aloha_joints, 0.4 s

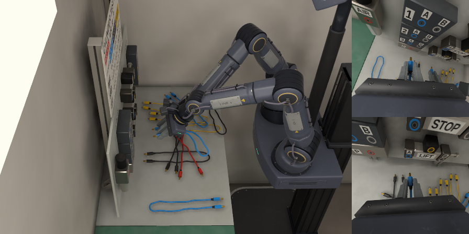R joints -47 52 -23 92 -59 30 71, 589 4 160, 64 -12 -76, 6 -98 21, 13. L joints -30 24 -22 96 -19 30 31, 585 148 271, 57 -10 -81, 14 -97 21, 12. Torso joints 570. Base. Camera 554 1254 1466, -2 -71 -71, -100 2 0
[-0.518, 0.423, -0.376, 1.670, -0.325, 0.527, 0.545, 0.11, -0.823, 0.903, -0.393, 1.607, -1.037, 0.523, 1.247, 0.12, 0.570, 0.000, 0.000, 0.000]

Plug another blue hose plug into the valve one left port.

[-0.468, 0.460, -0.358, 1.610, -0.383, 0.336, 0.434, 0.00, -0.864, 1.087, -0.538, 1.491, -1.135, 0.444, 1.464, 0.00, 0.570, 0.000, 0.000, 0.000]
